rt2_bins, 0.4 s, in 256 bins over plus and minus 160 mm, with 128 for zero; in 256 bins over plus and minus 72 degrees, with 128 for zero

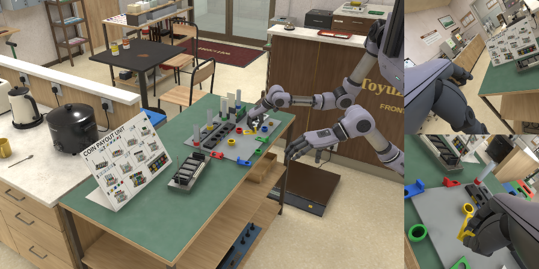R 551 -319 109, -4 0 -100, 100 -5 -4, 4, tips 15 37 124, 21 56 126, 5 56 125, -12 42 57, -28 39 52. L 470 293 367, 34 -3 -94, -94 -3 -33, 96, tips 15 12 123, 26 -105 124, 5 -106 125, -16 -106 122, -40 -102 103. Base. Camera 794 1322 1116, 2 -84 -53, -100 -1 -3

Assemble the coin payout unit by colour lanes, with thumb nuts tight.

0 128 128 134 130 129 156 255 128 128 128 128 128 128 128 128 128 128 129 127 128 129 127 128 128 128 128 128 128 0 128 128 128 128 128 128 128 128 128 128 128 128 128 128 128 128 128 128
